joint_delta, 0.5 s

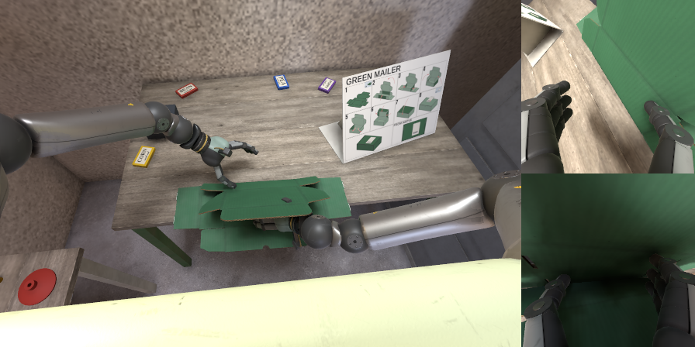R joints 48 47 -114 118 23 -49 -19, 425 -77 826, 61 34 -72, -39 91 10, 115, tips 0 -67 145, 23 67 146, 0 65 147, -23 65 147. L joints 77 28 -112 76 -31 27 103, 553 13 881, -10 -67 -74, -76 53 -37, 109, tips 0 64 145, 23 -63 147, 0 -63 147, -23 -63 147. Torso joints 828. Base. Head -6 58. Camera 119 -7 1539, 52 -5 -85, -10 -99 0

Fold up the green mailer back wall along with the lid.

R496498499483484520515485t500508503i500489502 L461525542397520615508473t500477501i500513501m500513501r500513501 T499 B500500500 E499500
